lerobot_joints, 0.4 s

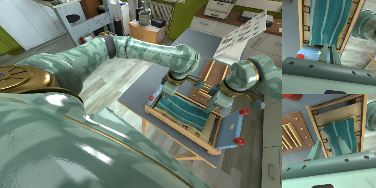R joints 86 24 -89 97 -132 107 128, 449 -77 136, -1 0 -100, -100 -1 1, 48. L joints 77 31 -81 115 118 -119 35, 379 95 139, -1 0 -100, -100 -3 1, 9. Torso joints 419. Base. Head 37 56. Camera 97 43 543, 44 34 -83, 60 -80 0
{"right_j1.pos": 85.6, "right_j2.pos": 24.3, "right_j3.pos": -89.3, "right_j4.pos": 97.0, "right_j5.pos": -131.6, "right_j6.pos": 107.2, "right_j7.pos": 128.0, "right_grip.pos": 44, "left_j1.pos": 76.9, "left_j2.pos": 30.7, "left_j3.pos": -81.0, "left_j4.pos": 115.4, "left_j5.pos": 117.6, "left_j6.pos": -119.0, "left_j7.pos": 34.8, "left_grip.pos": 9, "t1.pos": 418.7, "forward.pos": 0.0, "left.pos": 0.0, "turn_left.pos": 0.0, "pan.pos": 37.2, "tilt.pos": 56.2}

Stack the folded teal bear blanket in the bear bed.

{"right_j1.pos": 90.3, "right_j2.pos": 25.2, "right_j3.pos": -87.5, "right_j4.pos": 101.0, "right_j5.pos": -129.0, "right_j6.pos": 111.9, "right_j7.pos": 128.6, "right_grip.pos": 100, "left_j1.pos": 83.3, "left_j2.pos": 30.8, "left_j3.pos": -81.4, "left_j4.pos": 117.3, "left_j5.pos": 124.6, "left_j6.pos": -119.9, "left_j7.pos": 37.8, "left_grip.pos": 81, "t1.pos": 418.8, "forward.pos": 0.0, "left.pos": -0.1, "turn_left.pos": 0.0, "pan.pos": 37.2, "tilt.pos": 56.2}
